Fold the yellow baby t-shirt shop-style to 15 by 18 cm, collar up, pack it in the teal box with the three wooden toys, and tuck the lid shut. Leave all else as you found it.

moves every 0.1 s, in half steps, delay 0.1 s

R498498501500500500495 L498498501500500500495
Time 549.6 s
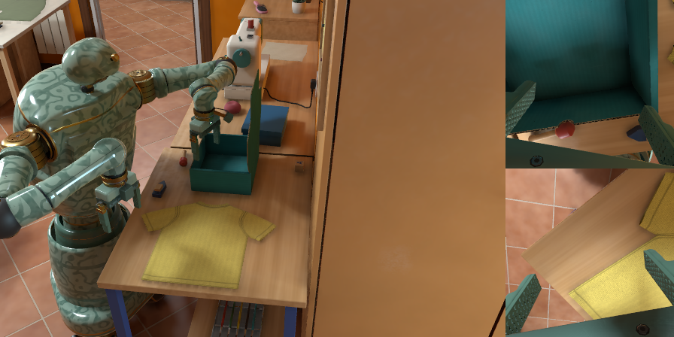C535 R411728512500600500551500586110e359684463 L462730603499600501449500414110e475686672

R502500499500504500500 L495496494500504500500
R505500496500508500491 L486494483500512500491
R510502494500514500500 L475492471500520500500
R513504491500520500491 L466488460500528500491
R514504488500526500500 L463488453499532498500
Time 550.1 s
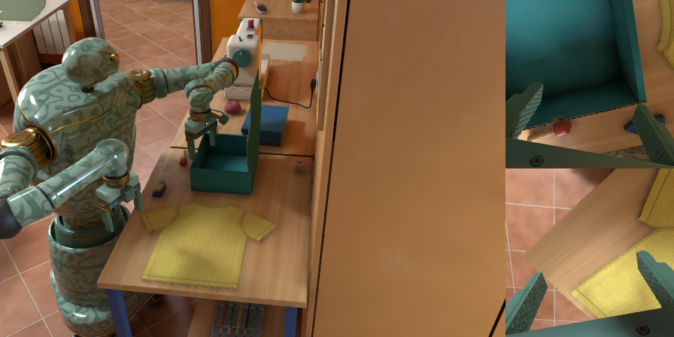C535 R414729511500600500560500580087e360685463 L457729597500600501437500422087e478685665

R515506487500526500492 L461490452499532498492
R517506486500526500500 L461494452498532501500
R518508484499528498491 L460496450498532501491e510506428
R517510483499528498500 L460498450500532500500e507508425
R516510481500528500492 L459498448500532500492
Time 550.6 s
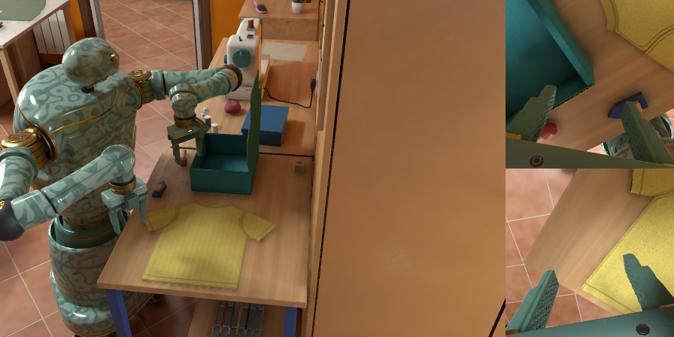C535 R418731506500600500579500562070e361687463 L447727583500600501417500445070e481684645

R517510480500530500500 L459500448498532501500
R517512477500532500493 L459504448498532501492
R517512477500532500500 L462508449499530498500
R516512476499532498494 L463510450499528498494e488520431
R515512474499532498500 L464514455498526501500e487528438
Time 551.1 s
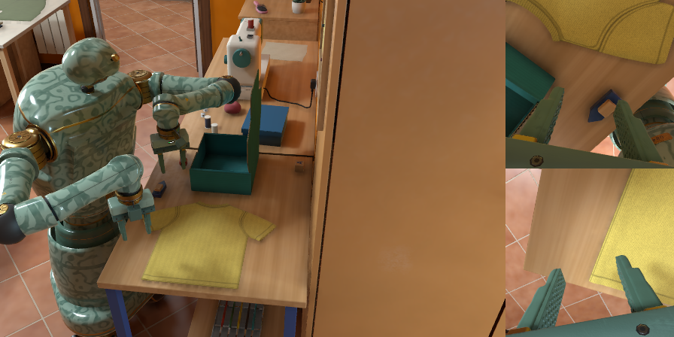C535 R423735500500600500593500536049e362689463 L436729569500600501404501471048e479686625

R516514473500532500493 L465518456498526501493e483528441
R516518473500532500500 L465522453500526500500e482530442
R515520471499532498493 L465526453499526498494e478532443
R515524471499532498500 L464532455497526500500e473540447
R516530473499532498495 L463540453498526501496e470548447
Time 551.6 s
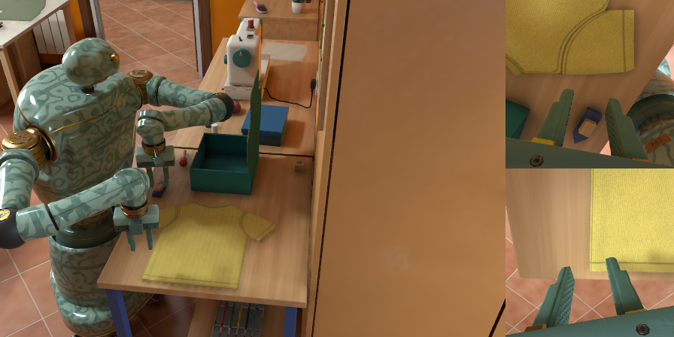C535 R427740492500600500600500506035e362693463 L427736556500600500400500495035e473695609

R515540477500528500500 L467552455500524500500e468560453
R512548480500522500500 L473566462499520498500
R507542486499514498500 L481562474497514500500
R503530495499508498500 L488546486497508500500
R502516499 L495526494
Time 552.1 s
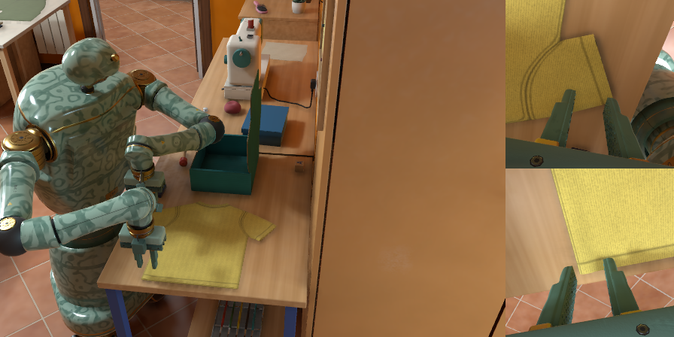C535 R430751487500600500599500488030e362699464 L420750547500600500401500512031e466710601

R500506500500500500497 L499510498500502500500
R500500500500500500497
L498500501
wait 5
R498498501 L498498501
hold
hold
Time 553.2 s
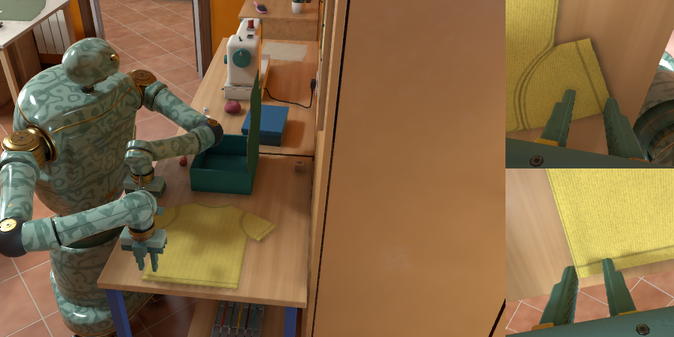C535 R430752487500600500599500487027e362700464 L420752547500600500401500513031e465711601

hold
R500502500 L501502502
R500508500 L501508502
R500514500 L501514502
R500516497 L500518500
R502514499 L500514500e494522505
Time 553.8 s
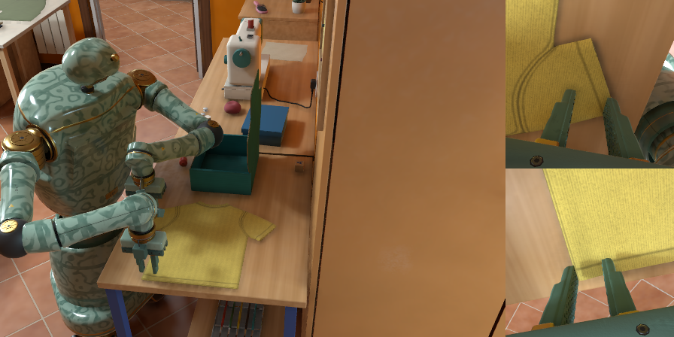C535 R430755486500600500599500487027e362701464 L420755547500600500401500513031e465714602

R500508500 L500508500
hold
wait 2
R500500500 L500500500
R500502500 L500502500
R498504501 L498504501
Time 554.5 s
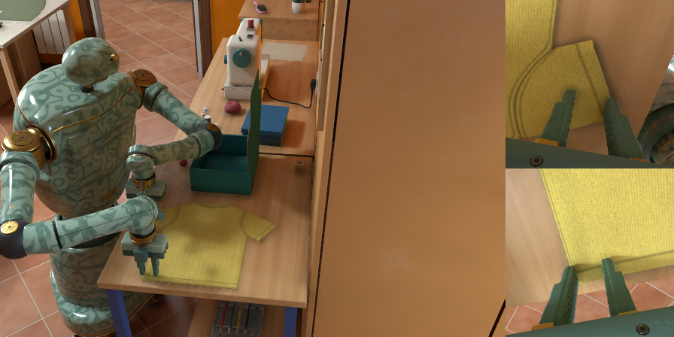C535 R430756486500600500599500487027e362702464 L420756547500600500401500513031e464716602

R498506501 L500506503
R498506501
R500504500 L500504500
R500502500
L498502501
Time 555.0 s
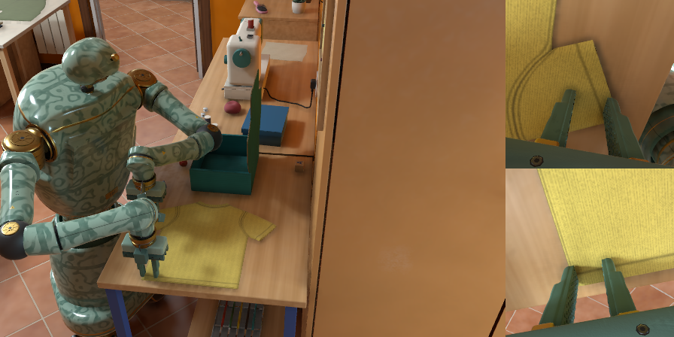C535 R430758486500600500599500487027e362702464 L420758547500600500401500513031e464717603

hold
hold
L500498500500500500497
R498500501 L500500500
R498502501 L500502500
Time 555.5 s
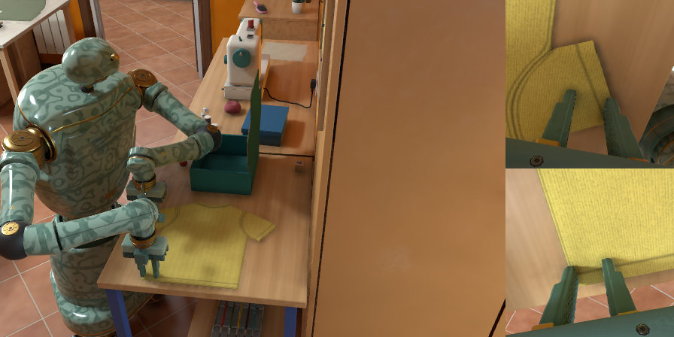C535 R430758486500600500599500487027e362702464 L420758547500600500401500513028e464717603

R500504500 L498504501
R500506500 L498504501
R498506501 L500506500
hold
L500504500500500500503
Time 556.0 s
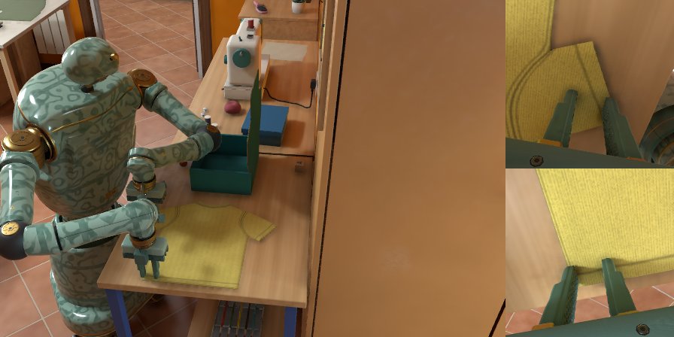C535 R430759486500600499599500487027e362703464 L420758547500600500401500513028e464718603

hold
hold
hold
R500504500
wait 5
R498504501500500500497 L500504500500500500494
R501504502
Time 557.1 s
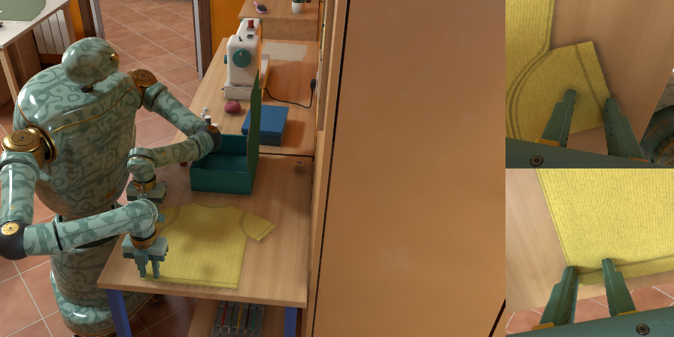C535 R430758486500600499599500487026e362703464 L420758547500600500401500513025e464718603

R503504500501500502493 L503506500500500500497
R503506500 L506504500
R503506500500500500497 L507504499500500500495
R504504499 L507506499
R504504499500500500497 L506504500500498497496
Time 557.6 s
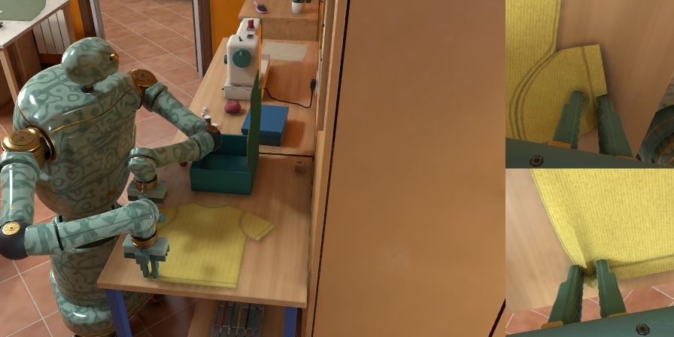C535 R431758486500600500599500487016e362703465 L421758547499600500401499513017e464718604

R504506499 L507504499
R503506500500500500494 L507506499500500500493
R504504499501500502494 L507506499500500500493
R504504499 L506504500
R506506500 L507504499
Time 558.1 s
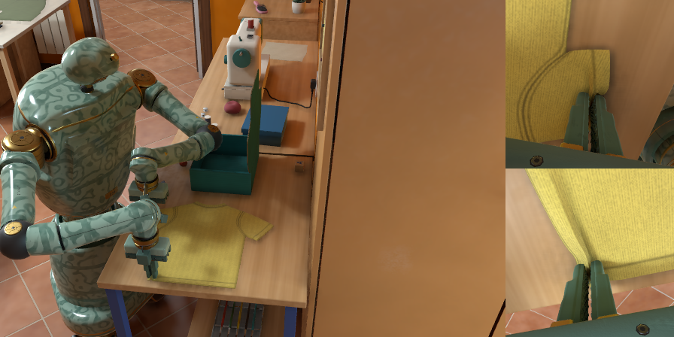C535 R432758486500600500599500487005e364703465 L422758547500600500401500512005e464718604

R506506500 L507506499
L507506499
R503504500 L506504500
hold
R500506500
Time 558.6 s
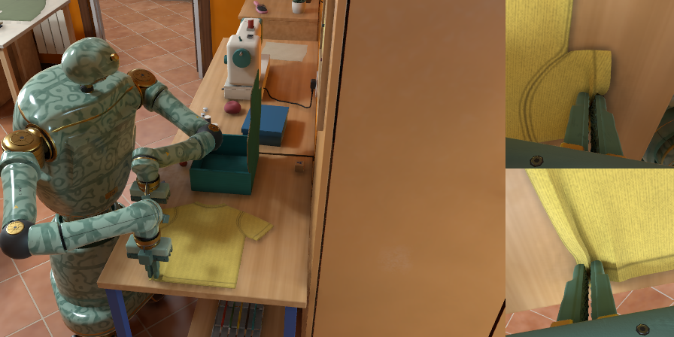C535 R433758486500600500599500487005e364703465 L423758547500600500401500512005e465718604

R500506500
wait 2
R500504500
R500502500 L503494500
R500498500501498504500 L504482499501500502500
R501492502501498507500 L509468498501502504500
R503486500501500510500 L513458500500502506500
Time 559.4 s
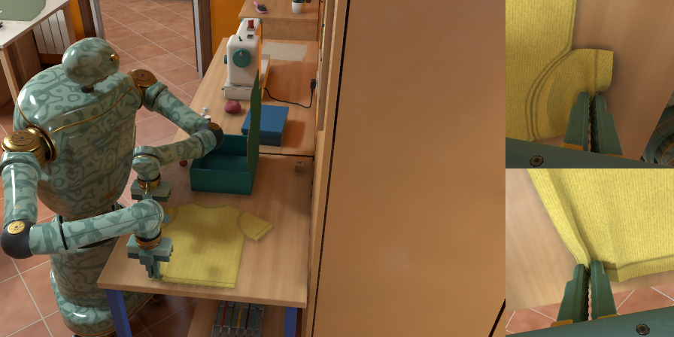C535 R434757486496600501599504488005e366702465 L425754547498600500401498513005e466715604

R503484500502500512500 L516456500500500506500
R504486502502500512500 L520458499501500507500
R506488500500500513500 L524462498502500509500e511482507
R506490500500500513500 L527464498502500509500
R507490499500500513500 L531470497501500510500
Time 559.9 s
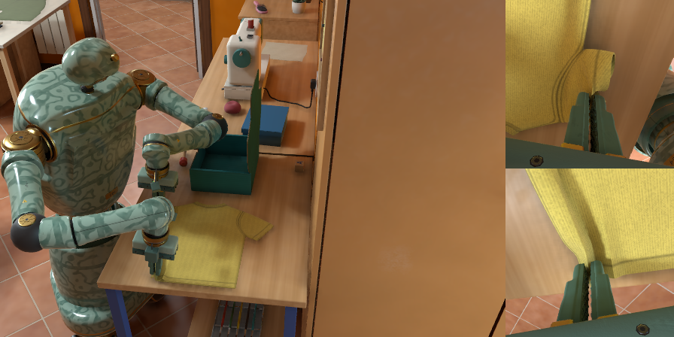C535 R435754486486599502598514488005e373698467 L431744546491600501401491513004e470708606

R508488501502500514500 L536472496501500510500
R511488501502500514500 L539478496502500509500
R513490500502500514500 L540480495502500509500
R513492500502500514500 L540484495501500507500
R513492500502500514500 L540488495501500507495
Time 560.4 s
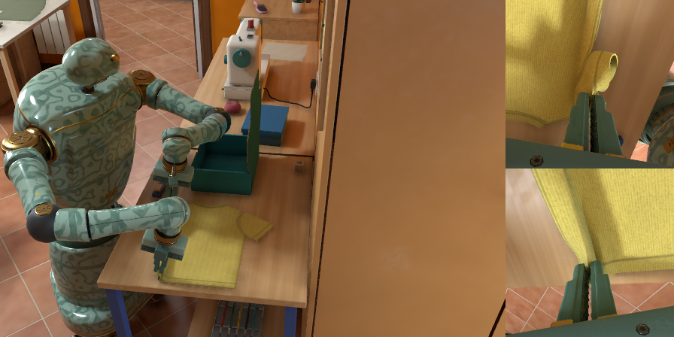C535 R438752485472596504595528488005e382694472 L441738544482598503402482513004e472704609

R510494499500500513500 L531492497e500504506
R507496499 L520496499500500503500
R503496500500500503500 L508498501
L503500500
hold
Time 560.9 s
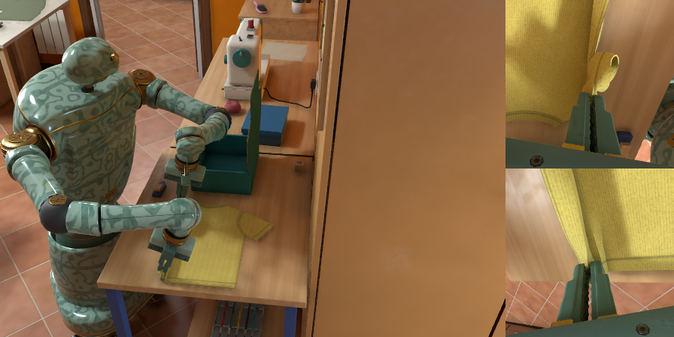C535 R440751485466594504593534488005e387692475 L447737544480598503403479513003e472704610

hold
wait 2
R503500500500500503500 L508500501500498503500
R506500500501500507500 L520502499
R511500501503500510500 L534506497501500504500
R513502500502500512500 L541510496500500506500
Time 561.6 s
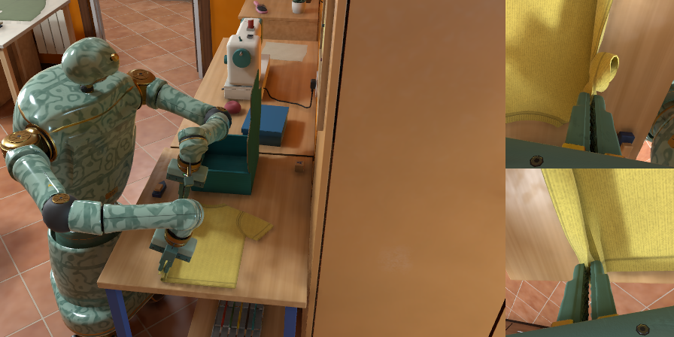C535 R441751485463593505592538488005e391691478 L450738543478598503403478512003e472705610

R513502500500500513500 L543514495500500506500
R511502501502500514500 L541516496501500504500
R511504501502498514500 L541518496501498504500
R511506501500498513500 L539522496500498506500
R510506499502500512500 L534528497500500506500
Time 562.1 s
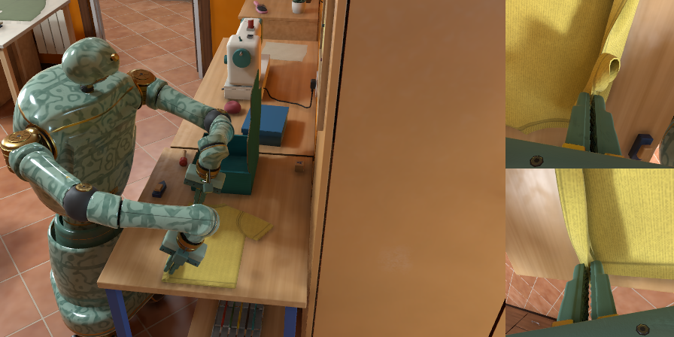C535 R444752485451587506586549490005e401691489 L462742542472596504405472511003e471708610

R507508499502500512500 L531532497500500503500e488526489
R506510500501500510500 L529534497500500503500
R507510502499500508500 L524536498500500503500
R506508500500500506500 L516530497
R503504500500500503500 L510520499500500500500
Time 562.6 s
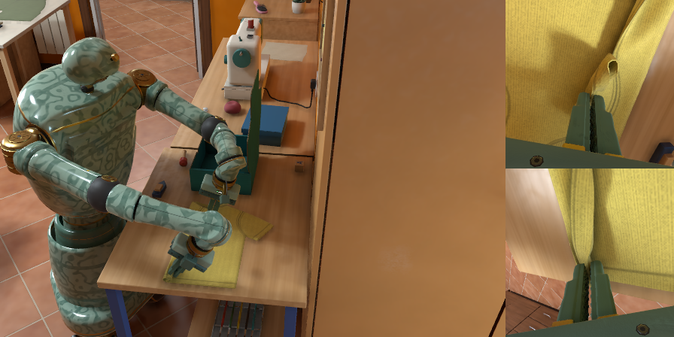C535 R447755485443582507581558490005e410696502 L469751541468595504406468512003e468713607

R500500500
L500502500500500500500
hold
hold
L498498501
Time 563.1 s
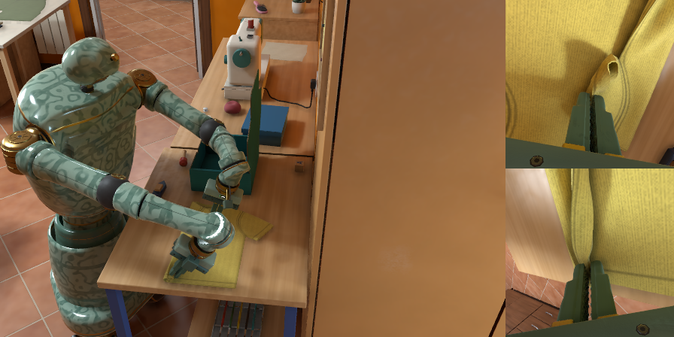C535 R447755484442581507581558490005e411697504 L470753541468595504406468512003e468714607

hold
R496498501500500503500 L494500502
R491498502 L490500501500500503500
R488498502500500503500 L486502502
R487498500 L483502501500500503500
R487498503500500503500 L483504504501500504500
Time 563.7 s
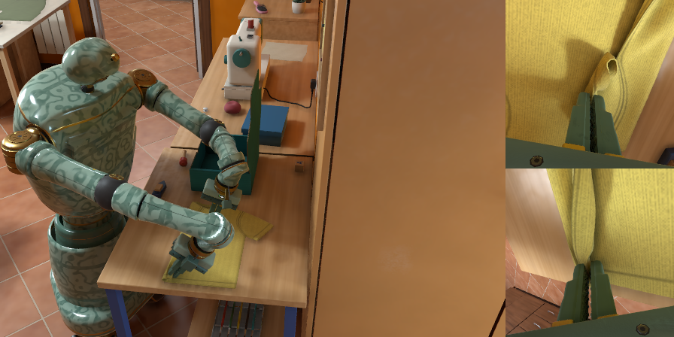C535 R445755485441580507579560490005e409696501 L468754541467594504406467512003e468715608

R486496502 L484504503
R488498502501500502500 L486502502500500503500
R493500501501500502500 L490500501
R496500501
hold
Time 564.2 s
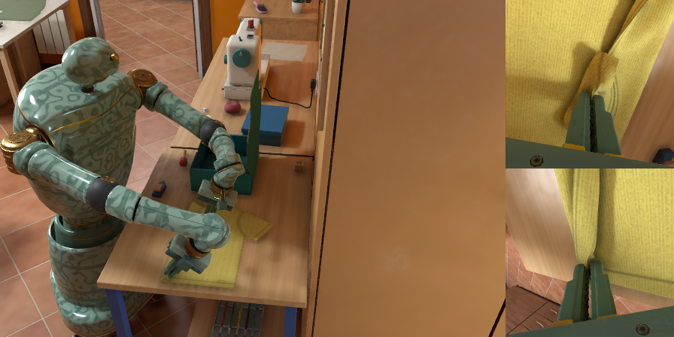C535 R443755485439579507579561490005e408694497 L465755542465593504407464512003e468716608

hold
R498498501 L493490501
R497496500 L487478503
R496494501 L480468504
R494494502 L473464505
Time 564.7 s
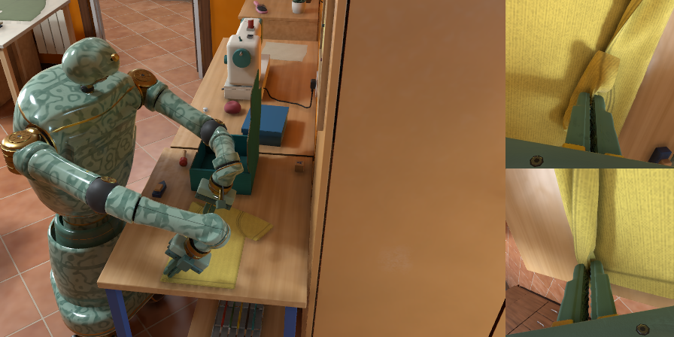C535 R442755485439579508578561490005e407694496 L463752542465593504407464511003e469714609

R494492502 L470464505
R493492501 L469464503
R493492501 L464466504
R493492501 L463468506e506488500
R490492501 L463470506e503490500
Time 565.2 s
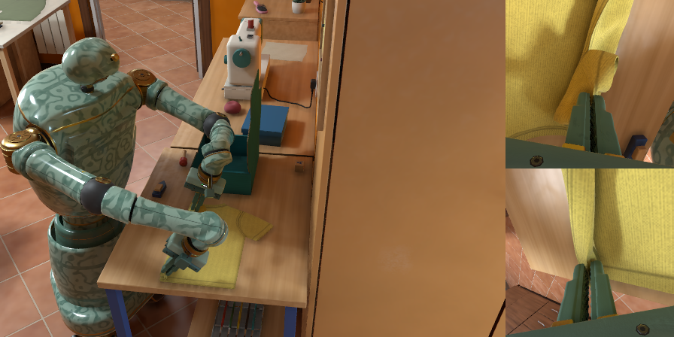C535 R441753485439579508579561490005e405692493 L455743543465594504407465511003e471709611

R490494501 L469476503
R496496501 L496492501
R503502500 L526510499
R508504501 L539522496
R506504500 L539526496
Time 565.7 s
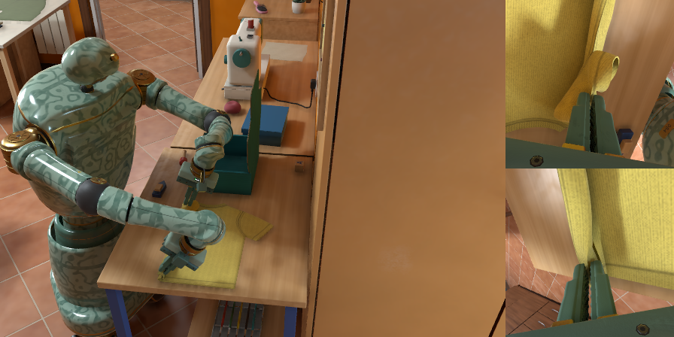C535 R440753485439579508578561490005e405692493 L454741543464593504407464512003e471709610

R504504502 L534528497
R504504499 L529532497
R504504499 L526538496
R504504502 L523538496
R503502500 L516530500e489524493
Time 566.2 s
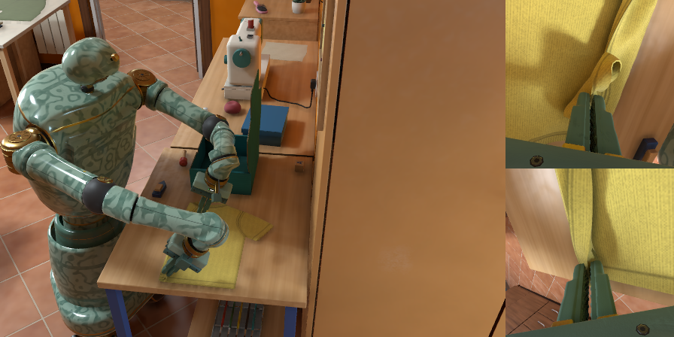C535 R442754485439579508578561490005e407693496 L463750542464593504408464512003e469714609

L508518501
R500500500
L500502500
hold
hold
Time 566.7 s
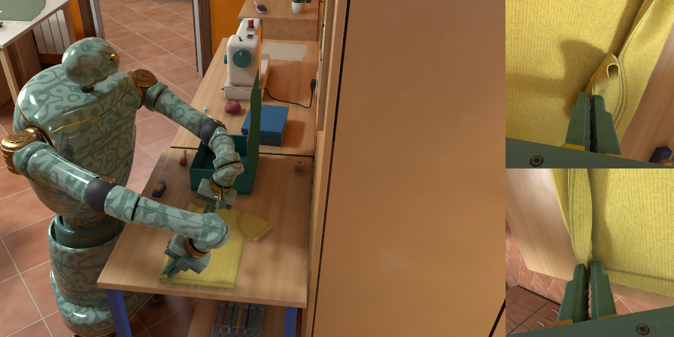C535 R442754485439579508578561490005e407694496 L465754542464593504407464512003e468716608

hold
hold
hold
R498498501500500500511 L498498501500500500513
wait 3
R500498500
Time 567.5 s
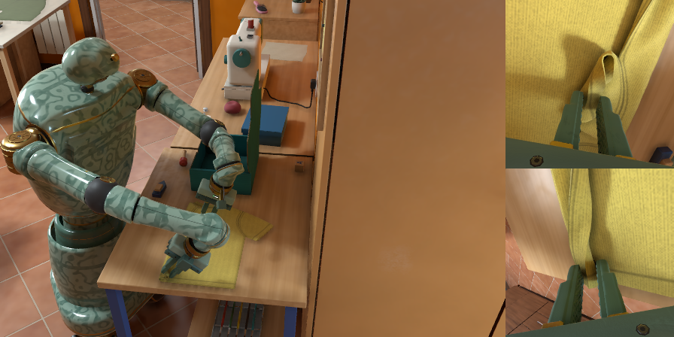C535 R442754485439579508578561490016e407694496 L464754542464593504407464512016e468716609

R503498500499500496500 L500500500
R507500499499500493504 L504500499500500497506
R510500499500500487500 L507500499500500494500
R510500499497500484500 L510500499499500493507
R512498498497500484500 L512500498498500491500
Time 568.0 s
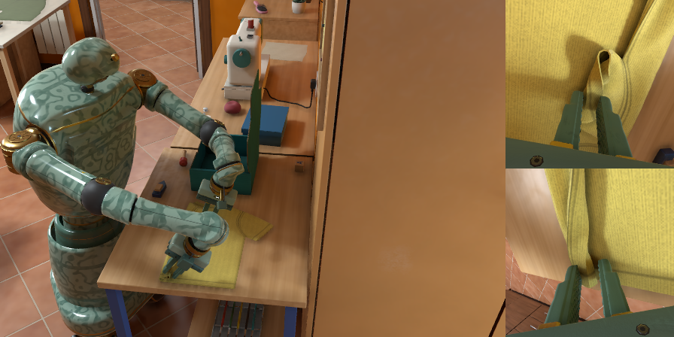C535 R444755485446584507583554490020e404693492 L466754541467594504406467512020e468716608

R512498498499500483500 L513500500499500490504
R510498499499500483500 L516500500499500490500
R510498499499500483503 L514500498498500488500
R511500501499500483500 L514500498498500488500
R513500500500500484500 L516500500499500490500
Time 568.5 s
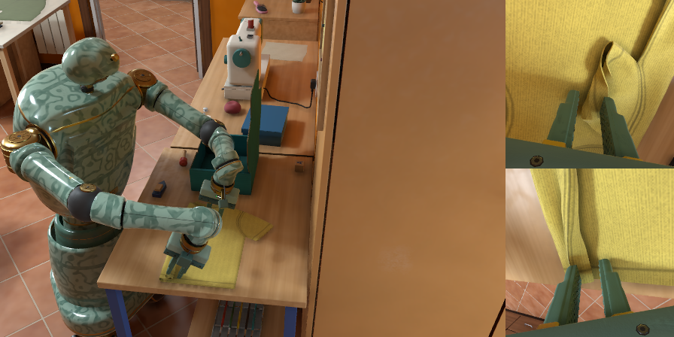C535 R448755484460591505591540489023e399692485 L470755541477597503404477512024e468716608

R513500497498502486500 L517500499499500490500
R514500498497502484500 L517498499499500490500
R514500498499500483500 L514498498499500490500
R514500498499500483500 L514500498498500488500
R517500499497500484500e485514489 L517500499497500490500
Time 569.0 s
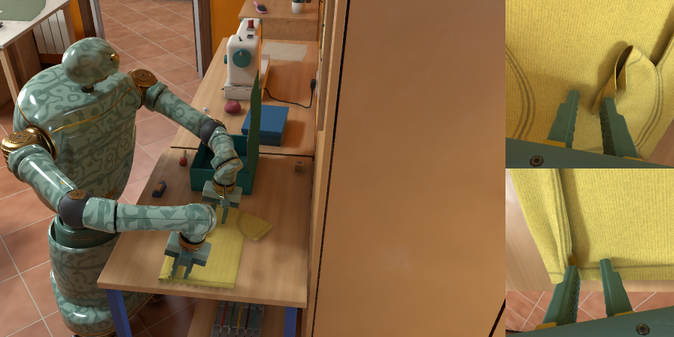C535 R452755484474596504596526488023e394694481 L475755540486599502402486512024e468716608

R517500499498500486500 L516500500498500491500
R512500498498500488500 L511498501499500493500
R507498499499500493500 L507498499
L503498500500500497500
R501498502500500497500
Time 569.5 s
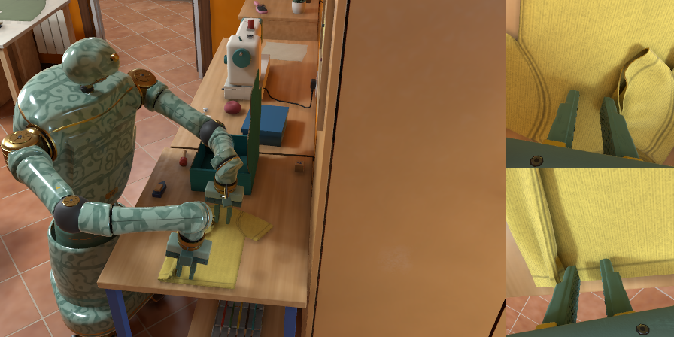C535 R455755483482598502598518488023e393696480 L478755540491600501401491512024e468716608

hold
R497498500500500500500
R500496500500500500500 L502496499500500500503
R513486500499500493500 L513488497503500495500
R527474498497500484500 L522476489508500491500
